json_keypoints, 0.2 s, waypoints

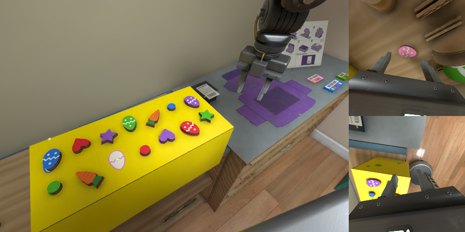R 437 -362 351, 0 0 -100, -81 -59 0, 50. L 419 512 88, -1 0 -100, 45 89 -1, 80. Base. Head -18 47. Camera 126 -22 672, 65 -21 -73, -31 -95 0
{"right": {"points": [436.7, -361.9, 470.9, 464.9, -341.7, 350.8, 408.3, -382.9, 351.0]}, "left": {"points": [421.1, 512.5, 208.1, 442.1, 556.8, 87.7, 396.8, 467.4, 88.6]}, "base": [0.0, 0.0, 0.000], "head": [-0.316, 0.817]}

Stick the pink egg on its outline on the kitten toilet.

{"right": {"points": [436.9, -364.2, 469.5, 465.0, -343.8, 349.5, 408.4, -385.0, 349.6]}, "left": {"points": [421.2, 514.4, 206.7, 443.3, 559.6, 86.7, 399.2, 469.4, 86.6]}}
